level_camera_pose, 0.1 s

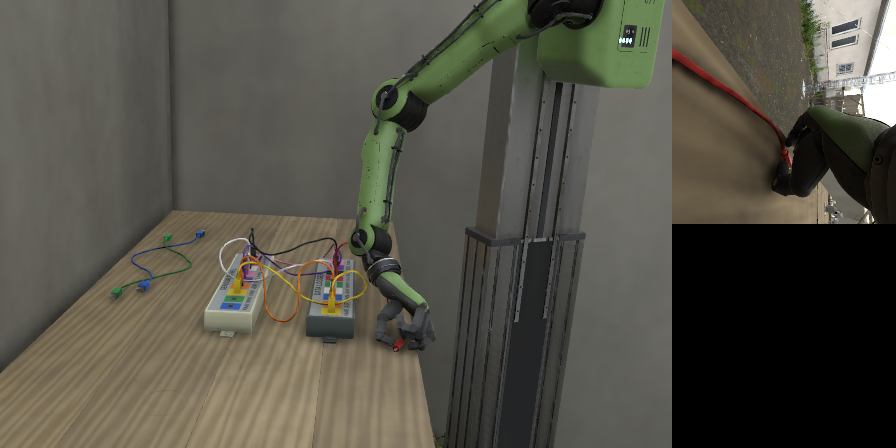R 139 543 1114, -24 74 -63, 93 -1 -36, 14, tips 16 27 106, 17 67 107, 6 43 74, -10 40 66. Base. Camera 543, 1 27 96, 100 -4 0
R535636528476574437593499464014t500500500i500500500m500500500r500500500 B500500500

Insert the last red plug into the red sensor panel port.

R535636529476574437593500463010t501504500i500497501r500500499
